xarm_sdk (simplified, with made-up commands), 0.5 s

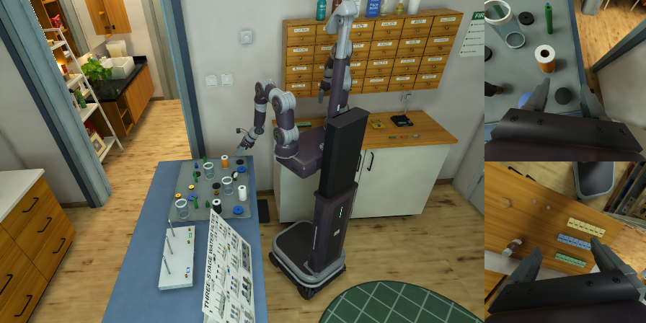R 300 -369 302, 0 0 -100, 0 100 0, 94. L 424 258 102, 47 43 -78, 68 -73 0, 58. Base. Camera -868 1027 1111, 69 -42 -59, -56 -83 -6
right.set_servo_cartesian([300.0, -369.4, 302.1, 179.9, 0.2, 180.0])
right.set_gripper_position(850)
left.set_servo_cartesian([424.0, 258.2, 102.1, 179.7, -39.1, 42.9])
left.set_gripper_position(524)
base.move(0.0, 0.0, 0.0)

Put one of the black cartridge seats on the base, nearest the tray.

right.set_servo_cartesian([300.3, -369.6, 302.0, 179.9, 0.1, 180.0])
left.set_servo_cartesian([426.8, 251.8, 44.6, 179.8, -39.1, 42.9])
base.move(0.1, -0.2, 0.0)
